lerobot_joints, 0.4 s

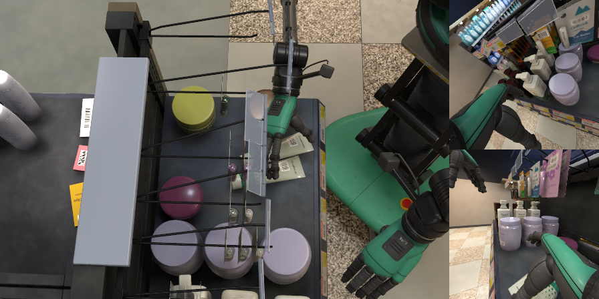R joints 27 52 -27 123 53 -43 49, 493 -90 92, 20 66 -72, 93 9 35, 96, tips 15 -23 118, 21 116 117, 4 118 119, -13 118 115, -28 114 95. L joints 96 36 -59 84 63 -97 39, 572 170 268, 0 0 -100, -100 0 0, 96, tips 15 12 123, 21 -106 124, 4 -106 125, -13 -107 122, -28 -104 102. Torso joints 371. Camera 827 155 1309, -18 -28 -94, -74 67 -6
{"right_j1.pos": 26.9, "right_j2.pos": 52.0, "right_j3.pos": -27.1, "right_j4.pos": 123.2, "right_j5.pos": 53.5, "right_j6.pos": -42.9, "right_j7.pos": 49.2, "right_grip.pos": 100, "right_thumb_x.pos": 15.3, "right_thumb_y.pos": -23.3, "right_thumb_z.pos": 117.6, "right_index_x.pos": 21.0, "right_index_y.pos": 116.4, "right_index_z.pos": 117.5, "right_middle_x.pos": 4.1, "right_middle_y.pos": 117.6, "right_middle_z.pos": 118.6, "right_ring_x.pos": -12.6, "right_ring_y.pos": 118.1, "right_ring_z.pos": 115.3, "right_little_x.pos": -28.1, "right_little_y.pos": 114.1, "right_little_z.pos": 95.1, "left_j1.pos": 96.0, "left_j2.pos": 35.9, "left_j3.pos": -59.3, "left_j4.pos": 83.8, "left_j5.pos": 63.2, "left_j6.pos": -96.6, "left_j7.pos": 39.3, "left_grip.pos": 100, "left_thumb_x.pos": 15.0, "left_thumb_y.pos": 12.0, "left_thumb_z.pos": 123.1, "left_index_x.pos": 21.1, "left_index_y.pos": -105.6, "left_index_z.pos": 124.2, "left_middle_x.pos": 4.0, "left_middle_y.pos": -106.2, "left_middle_z.pos": 125.3, "left_ring_x.pos": -12.6, "left_ring_y.pos": -106.9, "left_ring_z.pos": 121.5, "left_little_x.pos": -28.2, "left_little_y.pos": -104.4, "left_little_z.pos": 102.2, "t1.pos": 371.0}

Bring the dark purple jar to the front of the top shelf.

{"right_j1.pos": 19.0, "right_j2.pos": 31.3, "right_j3.pos": -26.2, "right_j4.pos": 123.9, "right_j5.pos": 16.5, "right_j6.pos": -47.3, "right_j7.pos": 69.6, "right_grip.pos": 100, "right_thumb_x.pos": 15.3, "right_thumb_y.pos": -23.8, "right_thumb_z.pos": 117.2, "right_index_x.pos": 20.9, "right_index_y.pos": 116.8, "right_index_z.pos": 117.7, "right_middle_x.pos": 4.4, "right_middle_y.pos": 117.4, "right_middle_z.pos": 118.6, "right_ring_x.pos": -12.7, "right_ring_y.pos": 118.0, "right_ring_z.pos": 115.4, "right_little_x.pos": -28.3, "right_little_y.pos": 114.6, "right_little_z.pos": 94.6, "left_j1.pos": 96.0, "left_j2.pos": 36.0, "left_j3.pos": -59.2, "left_j4.pos": 83.8, "left_j5.pos": 63.2, "left_j6.pos": -96.6, "left_j7.pos": 39.3, "left_grip.pos": 100, "left_thumb_x.pos": 15.0, "left_thumb_y.pos": 12.0, "left_thumb_z.pos": 123.1, "left_index_x.pos": 21.1, "left_index_y.pos": -105.6, "left_index_z.pos": 124.2, "left_middle_x.pos": 4.0, "left_middle_y.pos": -106.2, "left_middle_z.pos": 125.3, "left_ring_x.pos": -12.6, "left_ring_y.pos": -106.9, "left_ring_z.pos": 121.5, "left_little_x.pos": -28.2, "left_little_y.pos": -104.4, "left_little_z.pos": 102.2, "t1.pos": 371.0}
